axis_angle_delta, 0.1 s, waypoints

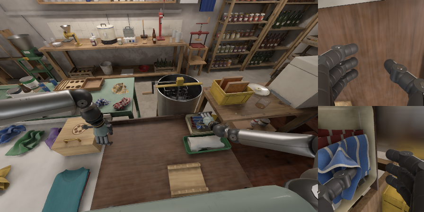R 606 -404 94, 82 -1 -58, 58 1 82, 45, tips 0 -32 145, 23 31 147, 0 30 147, -23 30 146. L 466 256 186, 0 0 -100, 98 -18 0, 40, tips 0 30 145, 23 -28 147, 0 -28 147, -23 -28 147. Base. Camera 134 -10 779, 68 -7 -73, -11 -99 0

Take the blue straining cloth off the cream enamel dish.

right position: 0.4 0.0 0.2; rotation: 0.07 -1.00 0.00 2.7; gripper: 4.5; thumb: 0.0 0.0 0.0; index: 0.0 0.0 0.0; middle: 0.0 0.0 0.0; ring: 0.0 0.1 0.0
left position: 0.0 0.0 0.0; rotation: 0.71 0.02 0.70 0.2; gripper: 4.0; thumb: 0.0 0.0 0.0; index: 0.0 0.0 0.0; middle: 0.0 0.0 0.0; ring: 0.0 0.0 0.0
